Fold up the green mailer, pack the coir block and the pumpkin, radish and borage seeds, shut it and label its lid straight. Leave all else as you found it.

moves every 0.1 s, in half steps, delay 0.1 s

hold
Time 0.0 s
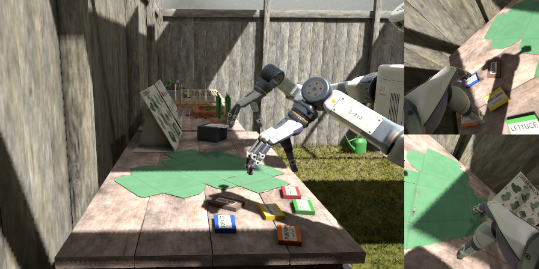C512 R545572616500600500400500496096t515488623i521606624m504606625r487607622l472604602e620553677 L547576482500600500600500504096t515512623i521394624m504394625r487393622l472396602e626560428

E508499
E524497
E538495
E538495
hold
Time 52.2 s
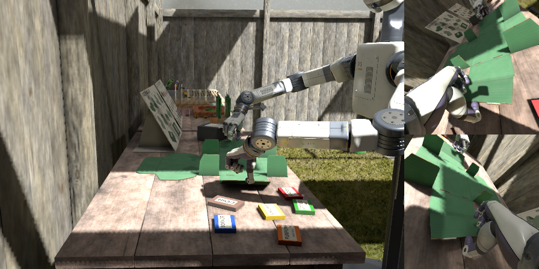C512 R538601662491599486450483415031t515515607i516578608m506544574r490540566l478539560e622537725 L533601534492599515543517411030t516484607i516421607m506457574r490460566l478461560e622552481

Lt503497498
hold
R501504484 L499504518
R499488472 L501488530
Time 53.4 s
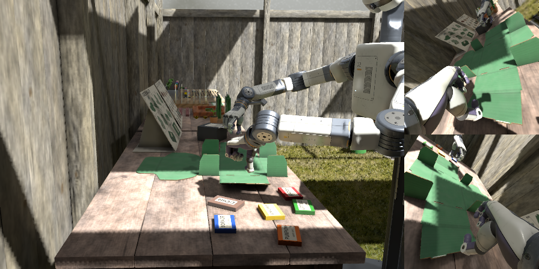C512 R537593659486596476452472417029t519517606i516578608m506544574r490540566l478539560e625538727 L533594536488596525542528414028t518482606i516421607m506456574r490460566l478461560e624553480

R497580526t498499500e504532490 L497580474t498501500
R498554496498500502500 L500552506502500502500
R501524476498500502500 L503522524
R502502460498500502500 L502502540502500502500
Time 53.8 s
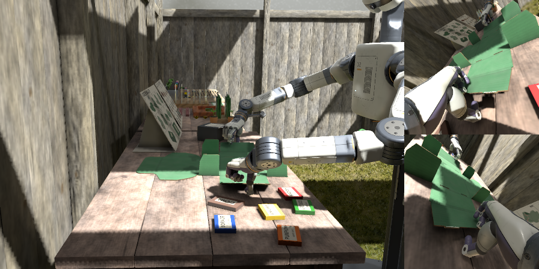C512 R537608665484595473452469418031t516516607i516578608m506544574r490540566l478539560e627544725 L532608530487595528541531414030t516484607i516421607m506456574r490460566l478461560e625558483

R500492454 L502494544
R496464460502500498500 L500464540498500498500e492482494
R497434464504500496500 L501432536494500498500
R499416464504500498500 L501416536
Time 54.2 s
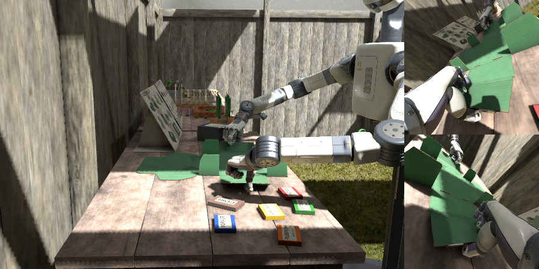C512 R537606657484595473452468418031t516516607i516578608m506544574r490540566l478539560e624544724 L533606539487595529541532415030t516484607i516421607m506456574r490460566l478461560e625559484

R502418458504500498500 L504420544498500498500
R498426448e478460499 L502426550
R496434440 L500434558t501500500
R497442430 L501442570
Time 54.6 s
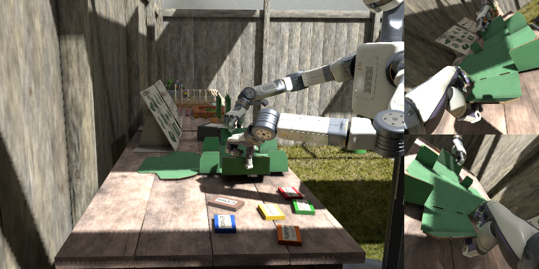C512 R537591650485596475452471417031t516515607i516578608m506544574r490540566l478539560e621536725 L533591546487596526541529414030t515485607i516421607m506456574r490460566l478461560e622552482

R497452424 L505452578e471484515
R497464416 L505464584e469488521
R496480412t503503499r500499499 L502482588t503497499r500501499e467496529
R492500408 L500500592t504497499
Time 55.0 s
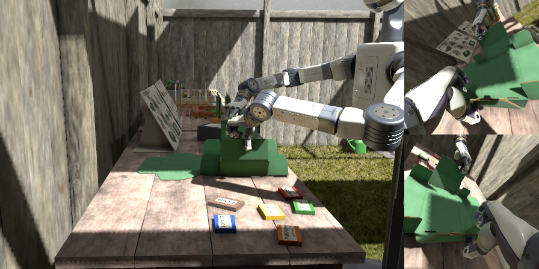C512 R537579635485596476452471417033t513513608i516578608m506544574r490541567l478539560e614531721 L534578561487596526541529413033t514487608i516421607m506456574r490459566l478461560e616549484

R491516418t504504499 L499516582t504497499
R495530470 L497528530t504497499
R499532532r499499500 L497532470r499501501
R503522582t502502499 L497522420t502498499
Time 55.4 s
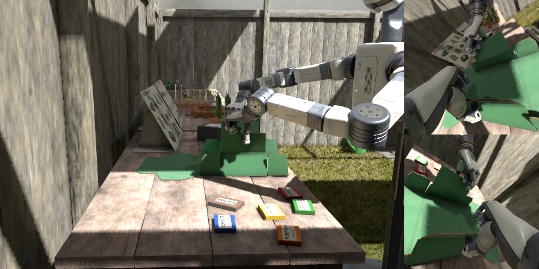C512 R536578620485596476453472417031t516515607i516578608m506544574r490540566l478539560e606532714 L534578576487596526541529413031t515485607i516421607m506456574r490459565l478461560e611550490

R502502596 L496504406
R501478580t499499500e541486536 L493478420t499501500
R500452548r500501500l501500500e525474525 L496452452t498501500r501500500l501501500
R499430514t498498501 L499430484t498501500
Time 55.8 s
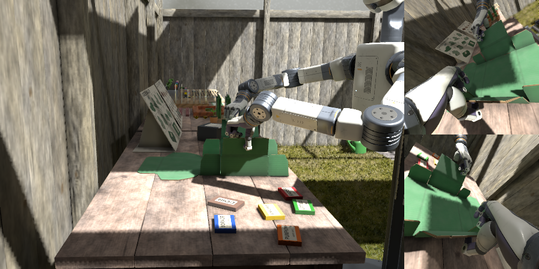C512 R536580635485596475452471417029t518517606i516578608m506544574r489539566l478539560e615532722 L534580561487596526541529414029t518483606i516421607m506456574r489460566l478461560e617550484

R500432492r501501500 L502432506e486466495
R500454488t499499500 L502454512t499501500
L500484506
R500500500 Lt500501500l500499500
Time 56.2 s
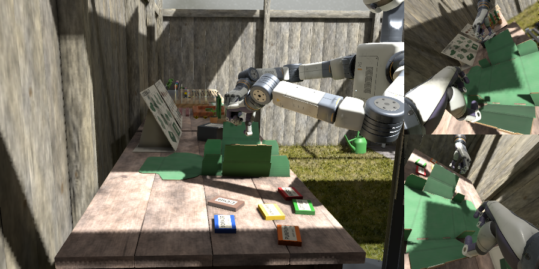C512 R536567637485596475452471417031t516515607i516578608m506544574r490540566l479539560e615527723 L534567559487596527541529414030t516484607i516421607m506456574r490460566l479462560e615544483

hold
hold
Lt500501501i500499502m500500501
Lt501504508i501494510m500499512
Lt503513515i502483516m499490532
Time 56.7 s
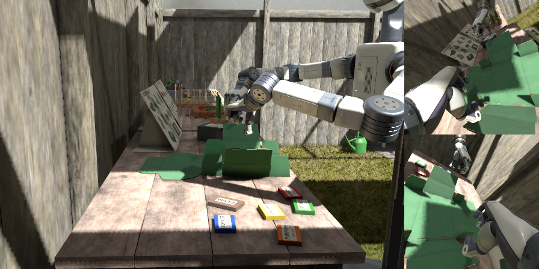C512 R537567636485596475452471417031t516515607i516578608m506544574r491540566l479539559e615527723 L534567559488596527542529414031t516485607i516421608m506457574r490460566l479461560e615543483

Lt499522515i505476513m499462546
Lt500522508i507482506m500441537
Lt499514501m501455518
Lt499506499i503498500m501474502
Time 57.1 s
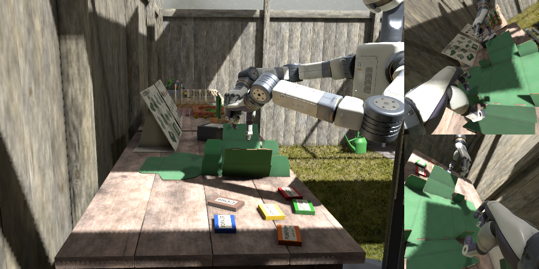C512 R536567637485596475452471417031t516515607i516578608m506544574r491540566l479539559e615527723 L534567559488596527542529414070t517502624i519399624m505435617r490460566l479461560e615544483

Lm501489499
hold
Lm500496500
Rt501500501i500501502m500500501
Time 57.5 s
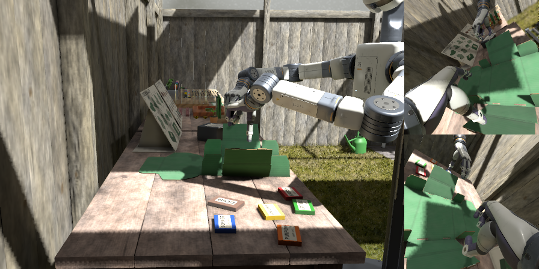C512 R536567637485596475452471417031t516515607i516578608m506544574r491540566l479539559e615527723 L534567559488596527542529414096t515512623i523394624m506395625r490460566l479461560e615544483

Rt502495509i501508511m499501514
Rt502486515i503518516m499516536
Rt500478514i507523512m499540546
Rt497478507i506514506m501554534
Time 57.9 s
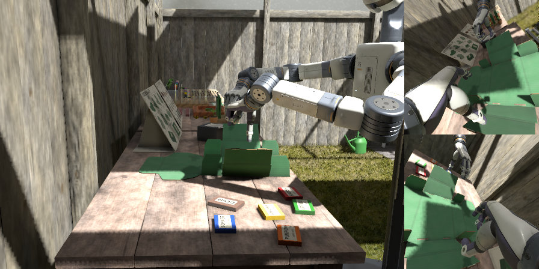C512 R537567637485596475452471417042t517510616i516588619m505545591r491540566l479539559e615527723 L534567559488596527542529414096t515512623i523394624m506394625r490460566l479461560e615544483

Rt501486502i505505502m501547515
Rt499494499i502502500m501526502
Ri501502499m501511499
Rm500504500
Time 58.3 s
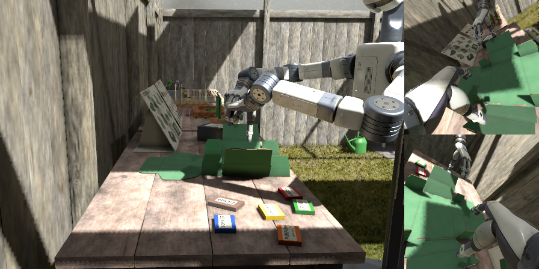C512 R537567637485596475452471417096t517489623i523604625m506602626r491540566l479539559e615527723 L534567559488596527542529414096t515512623i523394624m506394625r490460566l479461560e615544483

Rm500502500
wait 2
R508500500502496502500t500513502i501496500m500493500 L505502518498502500500
R518498499506492502500t500518502i501491500m500488500 L512504539496506500500
R530498497506492502500m500488500 L521506563490514500500
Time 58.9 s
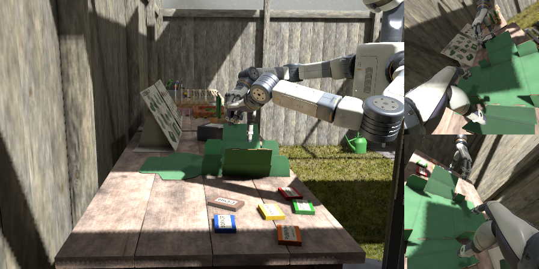C512 R537567636485596476453472416091t515494624i524597627m506603625r491540566l479539559e615527723 L534567561488596526541529413096t515512623i523394624m506394625r490460566l479461560e615544483

R536496497506492502500t499512500i500496498m500488500 L527508575486522497500
R540496498508490502500t499511500i500494499m500488500 L529510585484528495500
R540496498508490502500t500513500i500490500m500488500 L529514583482530495500
R540496496506490502500t500511500i500489500m500488500 L525528577482530497500
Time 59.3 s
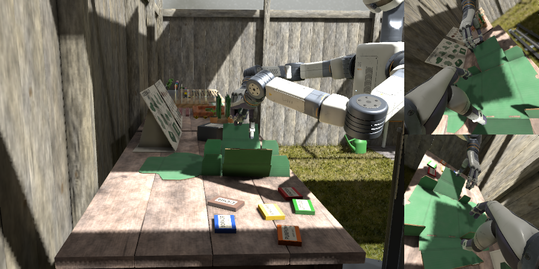C512 R545566636485597480459475412061t515511625i524589626m506586625r491540566l479539559e618525725 L540569576494598518527519406096t515512623i523394624m506394625r490460566l479461560e608544490

R540496496506492502500t500509500i500489500m500488500 L521544569482530497500
R540496496508492502500t500509500i500489500m500488500 L516564553482528497500
R540496496508490502500t500507500i500488500m500490500 L509574536484528497500e476510549
R540496498506490500500t500503500i500494500m500495500 L503584522486524497500
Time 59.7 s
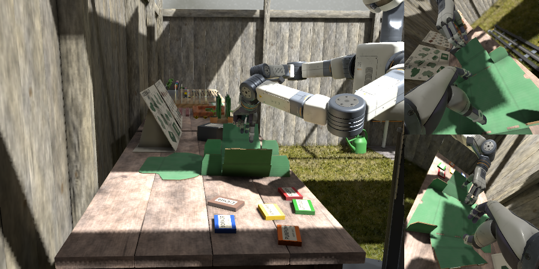C512 R552565636484597483464478409038t515522625i524576626m506573625r491540566l479539559e621524727 L544577588498600508509508401096t515512623i523394624m506394625r490460566l479461560e600544502

R540496498506490500500m500499500 L499584516490518498500
R542498496508490502500t501506498i499497499m500497499l500500499 L501588514494510498500
R542500494508490502500t500501500i500498500m500499500l500499500 L502584512
R540506494506492502500t500505499i500496499m500498499l500500499 L502570510
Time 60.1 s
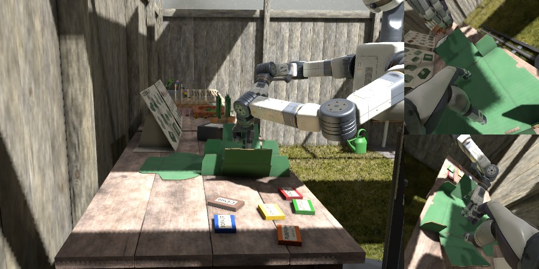C512 R560565635484598487471483406027t515526624i524569626m506568625r491540566l479539559e623523729 L544594591500600500496500400096t515512623i523394624m506394625r490460566l479461560e598549510

R538510492506492502500t500507498i500496499m500497499r500500497l500500498e508492504 L500552506
R534516489508490502500t500499500i500499500m500500501r499500500l500500501 L500534504
R532520489508490502500t500496501i500501501m500501501l500500501 L500524502
R529528487506490500500r500500502 L500520500
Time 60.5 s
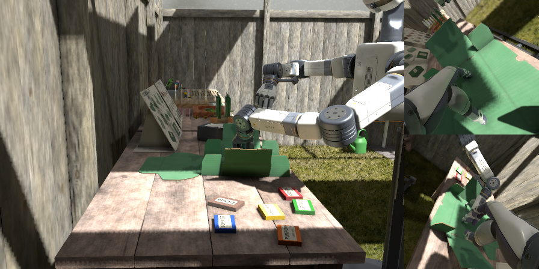C512 R569567633482598491478488403020t515531623i524565625m506566625r490540565l479539559e625522730 L544606593500600500496500400096t515512623i523394624m506394625r490460566l479461560e599554513

R525530487506492502500 L500520498498500500500m500500501
R517534487506492502500 L500528498
R513538486508490502500 L500532498
R509540486508490500500 L500534498
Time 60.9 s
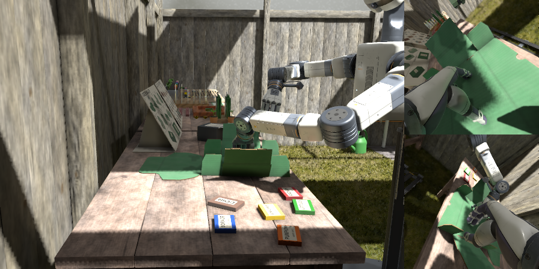C512 R574573631481598495484492402025t515527624i524567626m506567625r490540566l479539559e624524729 L544607593499600503496502400096t515513623i523394624m507394624r490460566l479461560e599555514

R505538486508492500500 Lm499499502
R502536488506492502500
R502532490506490502500 Lm498498502
R500526492506490502500
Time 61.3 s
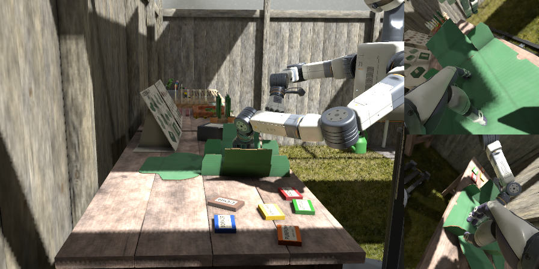C512 R576580628480598499491497400025t515527624i524567626m506567625r490540566l479539559e621526726 L544607593499600503496503400096t516514623i523394624m507395624r490460566l479461560e600556514

R498520494506492500500 Lt499497501m498497502
R496512498504496500500
R496506500502498500500 Lm498496503
Lt499497501
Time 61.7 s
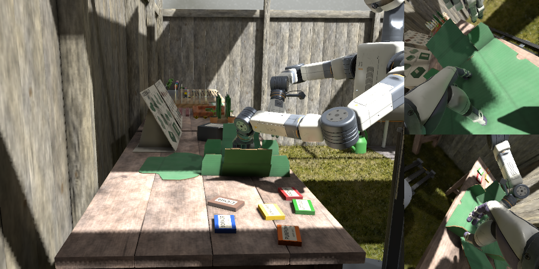C512 R577583627479598501495500400025t515527624i524567626m506567625r490540566l479539559e618528725 L544607593499600503496503400096t516513623i523394624m507395625r490460566l479461560e600556514

Lm497496502
hold
Lt499497501m497496501
hold
R490504502 Lm497495501
Lm497495500
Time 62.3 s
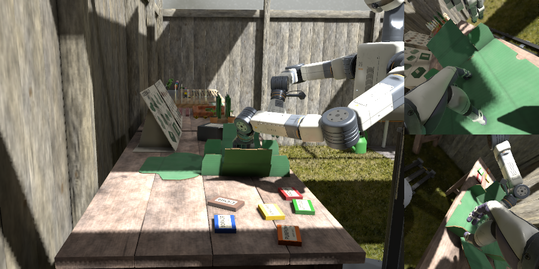C512 R577583627479598501496500400025t515527624i524567626m506567625r490540566l479539559e618528725 L544607593499600504496504400096t515513623i523394624m507395626r490460566l479461560e600556513

R490504502 Lt499497501
hold
Lm496495500
hold
R494506502 Lt499497501
R494524504 Lt499497501
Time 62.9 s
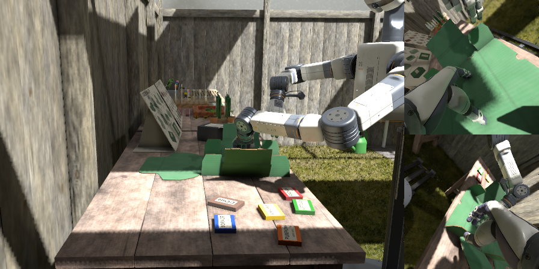C512 R576583627479598501496500400025t515527624i524567626m506567625r490540566l479539559e618528725 L544607593499600503496503400096t515512623i523394624m506394625r490460566l479461560e600556513

R496548504t500504500i500495500m500496500 Lm497495501
R496560504t500506500i500494500m500495500e500514498
R496556504i500494500m500495500 Lm497494501
R494542502t500505500i500493500m500495500
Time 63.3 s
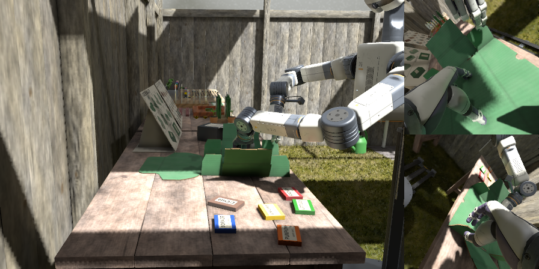C512 R576591627479598501496500400018t515530625i524563626m506564625r490540566l479539559e618530724 L544607593499600503496503400096t515512623i523394624m506394625r490460566l479461560e600556513

R494526502t500504500i500494500m500495500
R494512502t500504500i500493500m500495500
Rt500505500i500493500m500495500
Rt500505500m500495500
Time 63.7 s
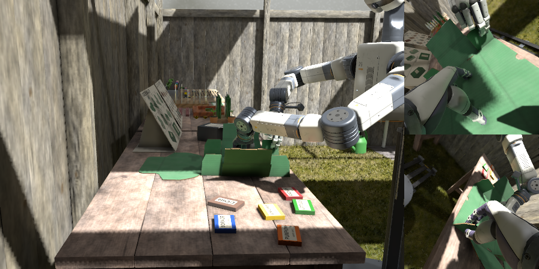C512 R576596627479598501496500400007t515535625i524556626m506558626r490540566l479539559e618532724 L544607593499600504496503400096t515512623i523394624m506394625r490460566l479461560e600556513

Rt500503500m500495500
Rt501509497i498493498m500496498r500500499
Rt502521491i496487495m500492495r500500497l500500498
R486498503500500496500t504531484i495482492m499488492l501500497 Lm497493500
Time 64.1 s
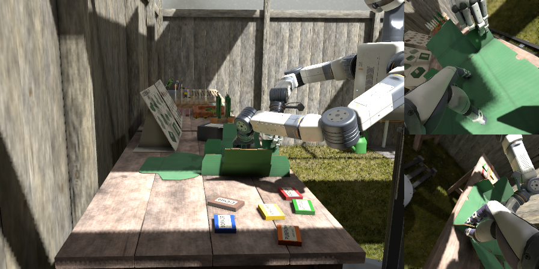C512 R576596627479598501496500400000t515538625i524552626m506553626r490540566l479539559e618532724 L544607593499600504496504400096t515512623i523394624m506394625r490460566l479461560e600556513

R476490503500500492500t504531484i495482491r500500497
R464484503498500490500t504531484i495480491m498487492r500500497l501501497
R454482504498500488500t504531485
R444484506499500486500r500500497l500500498 Lt500497501
